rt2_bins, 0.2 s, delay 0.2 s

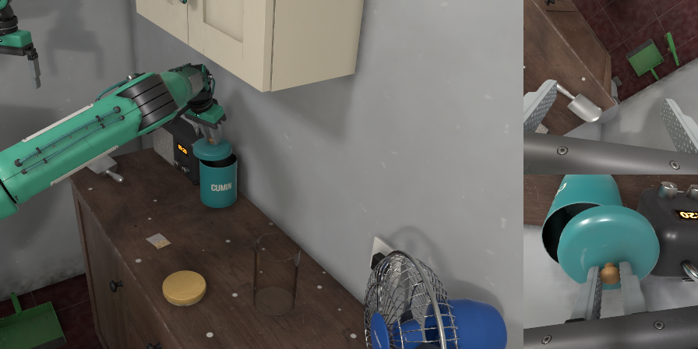R 791 -503 191, 32 -14 -94, 41 91 1, 19. L 574 -71 394, 0 0 -100, 0 100 0, 110. Camera -550 -915 917, 84 17 -52, 21 -98 3

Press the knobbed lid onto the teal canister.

0 123 120 125 128 128 128 235 128 128 128 128 128 128 0
